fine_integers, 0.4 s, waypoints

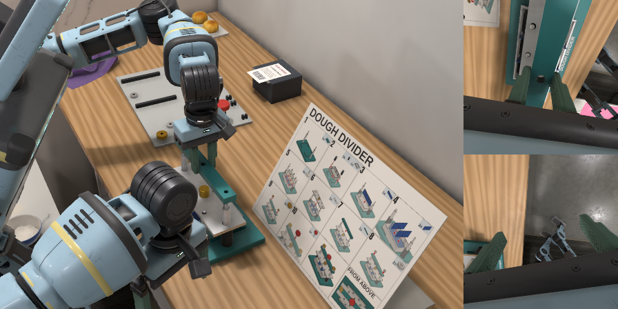R 468 -363 1058, 0 0 -100, -64 -77 0, 110. L 488 47 989, 0 0 -100, -87 -50 1, 30. Base. Camera 577 -953 1789, -2 79 -61, 100 2 -1
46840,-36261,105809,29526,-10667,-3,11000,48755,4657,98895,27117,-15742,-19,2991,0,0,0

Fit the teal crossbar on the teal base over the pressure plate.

46827,-36261,105832,29527,-10666,-4,11000,48656,4654,96977,27115,-15738,-21,0,4,1,1
